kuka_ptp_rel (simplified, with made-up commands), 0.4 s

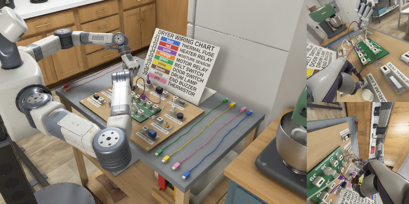R joints 94 74 -85 133 91 -37 -56, 482 -158 151, 76 13 -64, -17 99 0, 5, tips 16 33 124, 16 60 125, 6 45 66, -10 42 58, -22 41 53. L joints 89 32 -88 79 122 -65 -38, 565 50 62, -19 -8 -98, -15 99 -5, 4, tips 16 -34 124, 16 -60 125, 7 -45 63, -10 -43 56, -22 -42 51. Torso joints 601. Base. Camera -27 -1065 789, 46 68 -57, 82 -57 -2

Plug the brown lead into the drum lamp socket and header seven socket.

R: PTP_REL {A1 0.04, A2 0.00, A3 0.01, A4 0.07, A5 -0.08, A6 -0.03, A7 0.12}
R: GRIP(0.3)
L: PTP_REL {A1 -0.32, A2 0.34, A3 0.03, A4 0.05, A5 0.20, A6 0.50, A7 1.27}
L: GRIP(0.0)
L: SET_thumb({thumb_x 0.6, thumb_y -4.9, thumb_z -3.5})
L: SET_index({index_x 1.4, index_y 5.9, index_z -3.7})
